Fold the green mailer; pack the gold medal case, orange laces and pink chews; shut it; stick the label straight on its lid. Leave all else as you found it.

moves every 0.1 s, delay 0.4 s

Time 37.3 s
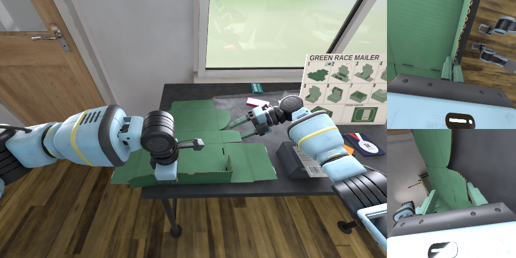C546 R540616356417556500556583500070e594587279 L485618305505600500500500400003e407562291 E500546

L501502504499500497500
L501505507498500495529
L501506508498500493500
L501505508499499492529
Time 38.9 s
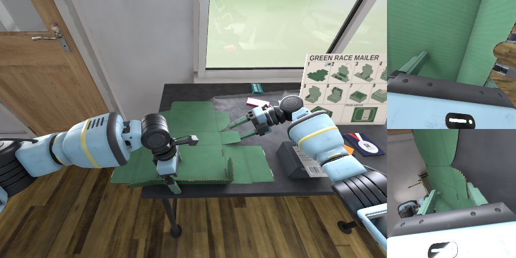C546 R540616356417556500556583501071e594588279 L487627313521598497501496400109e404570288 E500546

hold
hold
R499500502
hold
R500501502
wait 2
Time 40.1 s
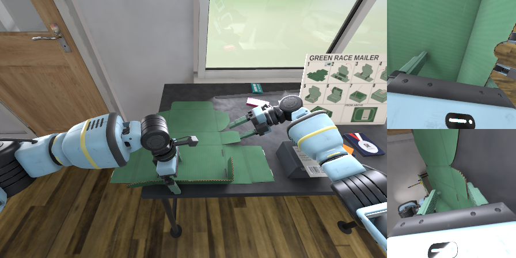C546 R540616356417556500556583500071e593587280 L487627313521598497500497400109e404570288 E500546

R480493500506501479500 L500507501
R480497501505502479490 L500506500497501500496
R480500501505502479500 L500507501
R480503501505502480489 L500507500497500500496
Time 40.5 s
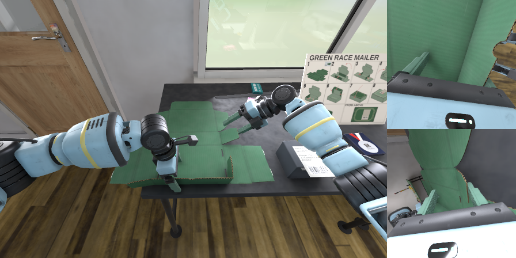C546 R535612357430571503571570503071e594583282 L487627314521598497501497400101e404570288 E500546

R480507501505503480500 L500507501
R479510501505503480497 L500507500497500500496
R477516501505504480500 L500507501
R475522501505504481500 Le502499501
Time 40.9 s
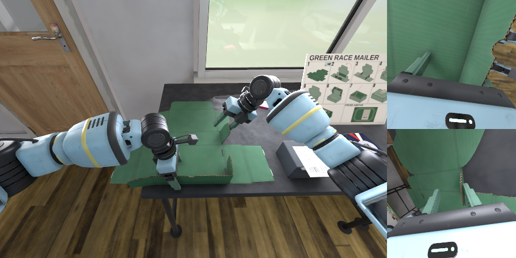C546 R526610357456589511590544506055e589578287 L487627315521598497500497400094e404570288 E500546

R476527501504503485500
R480529501502502491500
R489520500501501496500
R497505500
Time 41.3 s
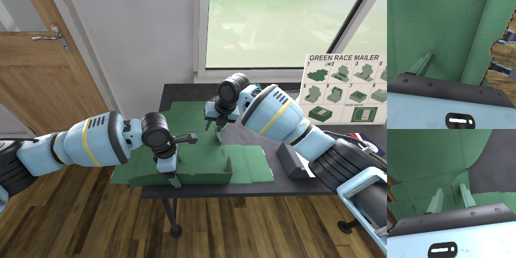C546 R518614358481596519598519504040e578574291 L487627316521598498501498400087e404570288 E500546

R505492501
R514481501
R524477504 L500507500497501500500
R528484506497500501492e520490502
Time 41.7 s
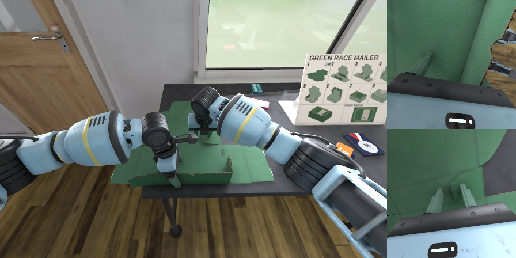C546 R509624358501597525600499500041e565575293 L487627316521598498501497400087e404569289 E500546

R529494507490500500500e509487504
R527502507483500500488
R521506505482500500500
R515506503483500500500
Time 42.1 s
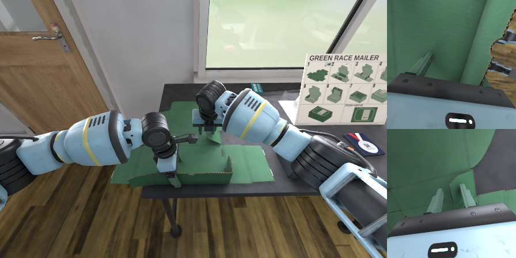C546 R514618358500597525600499500040e571574293 L487627316521598497500497400086e404569289 E500546

R512507502484500500476
R508505501489500500500
hold
L500507499
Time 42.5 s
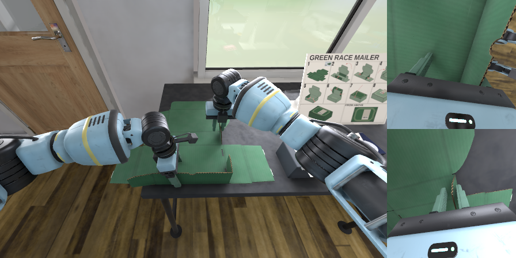C546 R525616360500600508600500500024e570568295 L487627316521598497500497400086e404569289 E500546

hold
hold
R502499500505500500504
R502497499510501500500
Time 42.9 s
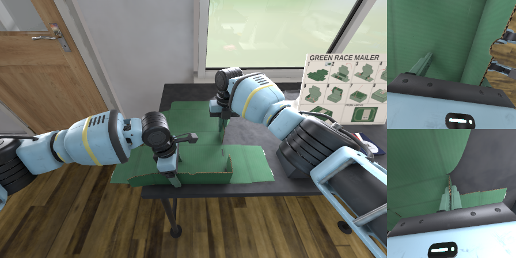C546 R529618361500599490600500501003e560563296 L487627316521598497500497400086e404569289 E500546

R502496498513501499500
R502495497516500499500
R501494496519500499500
R502494494521500500500
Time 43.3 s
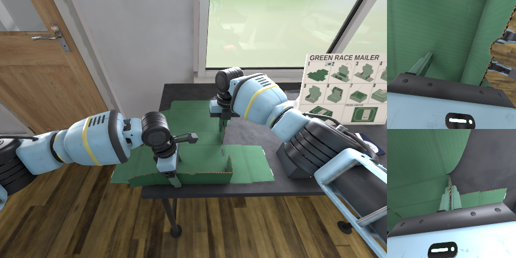C546 R529618361500600492600500501002e563564296 L487627316521598497500497400086e404569289 E500546

R501494493521500500500
R501494493520500500500e529508487
R500494492520500500500e525507488
R500495492521500500500e523509487
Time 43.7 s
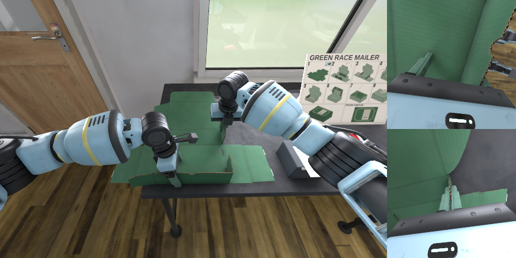C546 R529615358500598518600500501003e579571292 L487627316521598497500497400087e404569289 E500546

R500495491520500500500
R500498487514500500500
R500500483508500500500
R498503479
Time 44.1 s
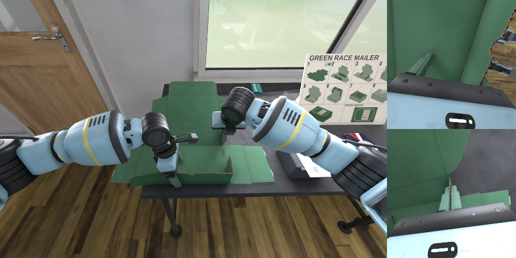C546 R529613354500589546600500500003e591575287 L487627316521598497500497400087e404569289 E500546

R497507477
R496511476
R496516475495497500504
R496521477494497500500
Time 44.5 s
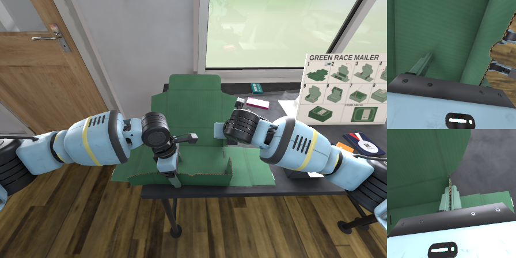C546 R530612349501578563600500499003e598580282 L487627316521598497500497400086e404569289 E500546

R496524480493498500500e503506495
R497526486
R497525494494498500500
R498525499495498500500
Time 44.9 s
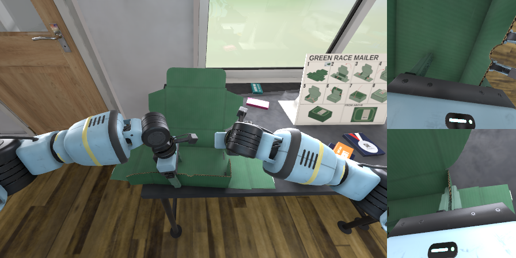C546 R530614341501578563600500499003e600582279 L487627316521598497500497400086e404569289 E500546

R498525502
R498525503
R498523503497499500500
R499520503
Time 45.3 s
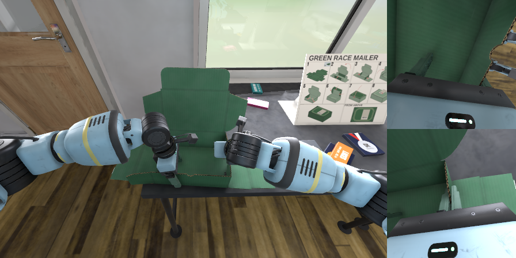C546 R530619336501579561600500499003e601584278 L487627316521598497500497400087e404569289 E500546

hold
hold
hold
R499512501498499499490 L486496491499502500484
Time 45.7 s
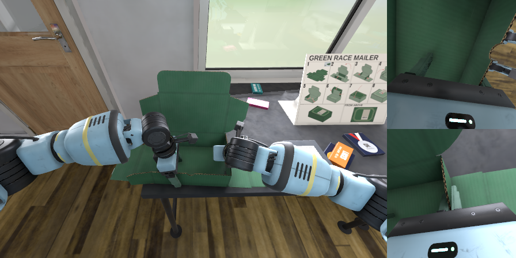C546 R530625337500581559600501499003e601587276 L487627316521598497500497400087e404569289 E500546

L472486483501504500474
L464481482502504500500
L462485484502503500486
L458492488
L455498492500500500495e464490473
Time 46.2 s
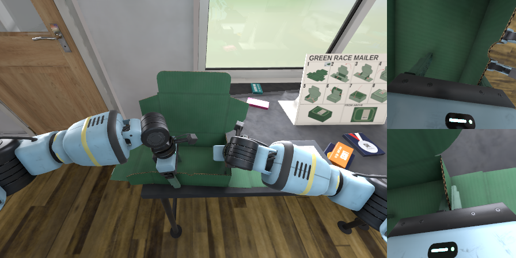C546 R529625336500581558600501499003e600587276 L485626314521598497499497400085e402569288 E500546

L458501501
L465501511
L477501524
R499512501 L489500532
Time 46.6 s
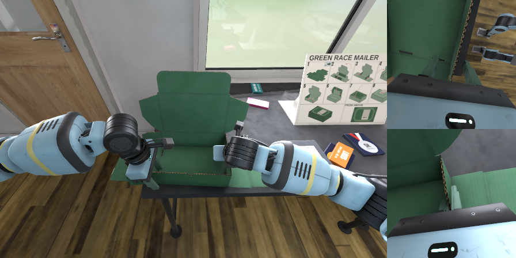C546 R529625336500581558600501499003e601587276 L469620307521598500495501400056e385565279 E500546

L501501536
L510501535499500501497
L519501532
L526501525500498500500e527499522
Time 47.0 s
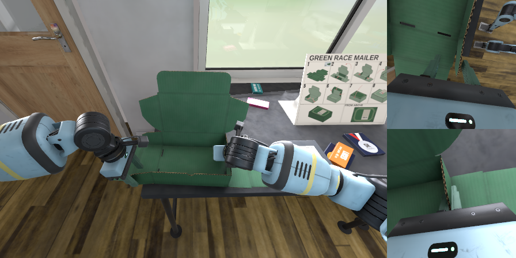C546 R530625336500581558600501499003e601587276 L455620309521598499495501400052e377562272 E500546

L530501513499491500491
L530501502497482500474
L527502490495475500500
L524502481494472500473
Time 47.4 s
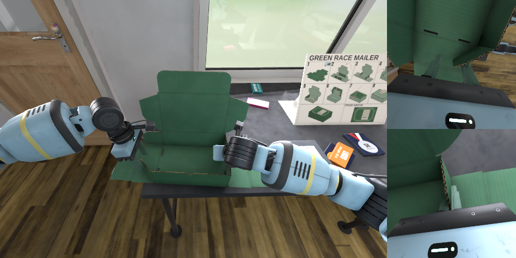C546 R529625337500581558600500499003e601587276 L456620324521598498495499400049e385563279 E500546

L522501474494474500500
L520500471495475500500
L516500470494474500500
L512500473494475500500e500503499
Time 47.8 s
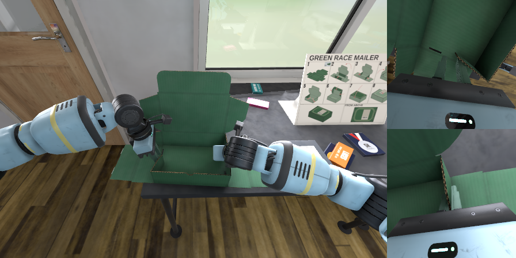C546 R529625336500581558600500499003e601587276 L469620326520598499518495402023e394564285 E500546

L507500484496484500500
L502498496498492500500
L498483508496488497500
R502512501499500499500 L495467517494478495500
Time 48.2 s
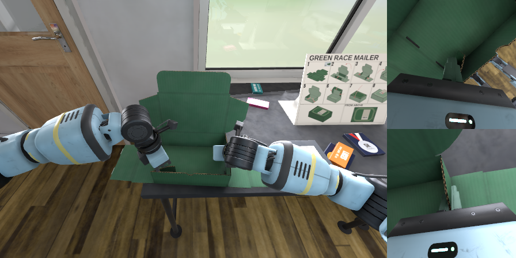C546 R529625336500581558600501499003e601587276 L478620314521598499554488417000e395566285 E500546

L490461522492474493500
L485464523491475490500
L473472523490476487500e473492483
L463482521490478484500
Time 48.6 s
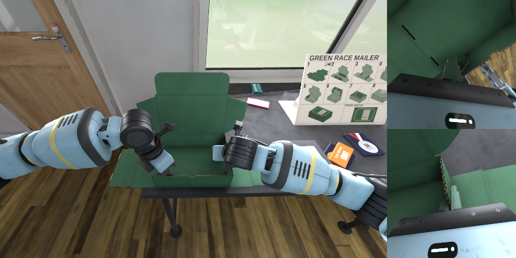C546 R529625336499581558600501500003e601587276 L479617311522597499570483431000e395566285 E500546

L452494520489481482500
L446504519490485480500
L450515525492488480500
L460522533494492481500
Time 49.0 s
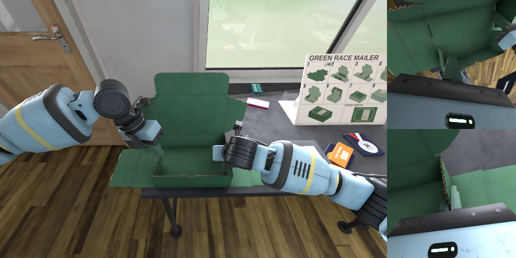C546 R529625337499581558600501501003e601587276 L474603319534594498586468460000e387561281 E500546

L475527539496496484500
L485529542498499487500
L497528542499500492500e533513527
L506526541500500496500e540506532
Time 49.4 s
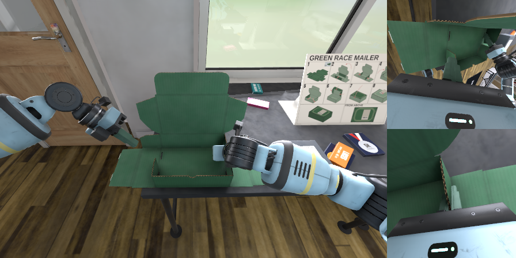C546 R529625337499581558600501501003e601586276 L452602329562579497578438491000e375565268 E500546

L517520535e541504530
L532514520e531505520
L534510504502500503500e511506505
L518504489507499506500e482503486
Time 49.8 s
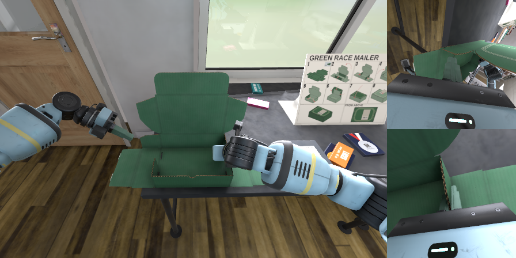C546 R529625336499581558600501501003e601586276 L444613346576565496564424497000e384573274 E500546

L501502480513498508500
L497500479519498511500
L501500481522498513500
L504500483522496514500
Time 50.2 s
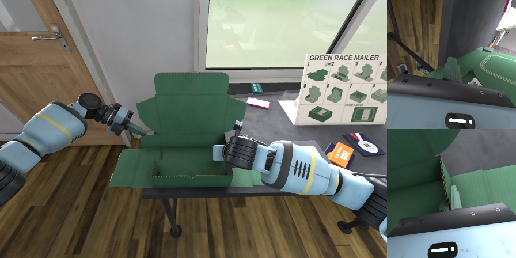C546 R529625336499581558600501501003e601586276 L452619355577564496564423496000e396575282 E500546

L506501484522495513500e477486481
L510501484519495514500
L514500485513493515500
L517500486510490516500
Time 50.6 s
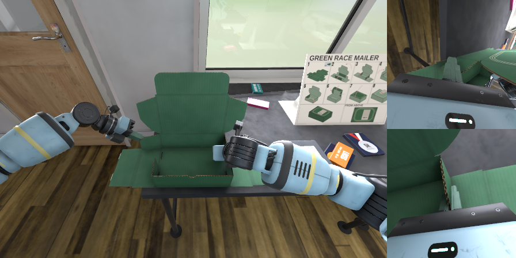C546 R529625337499581558600501501003e601586276 L454620346566573516575437480000e381574270 E500546

L523500490507488519500
L529501492503485523500
L534500500501485522500
L536500507500488517500
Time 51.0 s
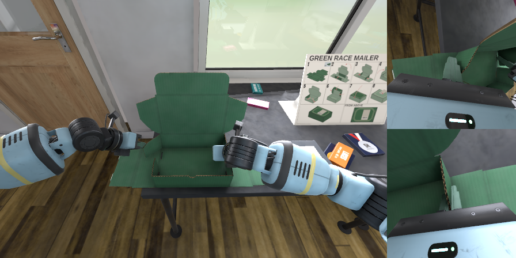C546 R529625337499581558600501501003e601587276 L458620338547578542588461473000e374570265 E500546

L533500518500493510500
L529501526
L518501522e524496513
hold
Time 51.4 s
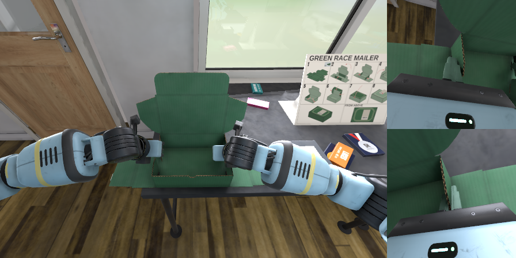C546 R529625337499581558600501501003e601587276 L469620335514583553599490489000e390574278 E500546

L501500503500500501500
hold
L500501502500500500500
hold
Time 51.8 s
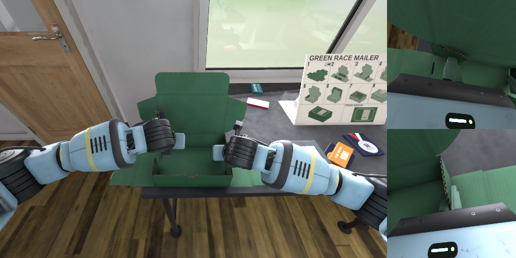C546 R529625337499582558600500500003e601586276 L480620342503584554600499495000e406575287 E500546

L500500500
L498483490
L497462477499500499500
L490455468493503494500
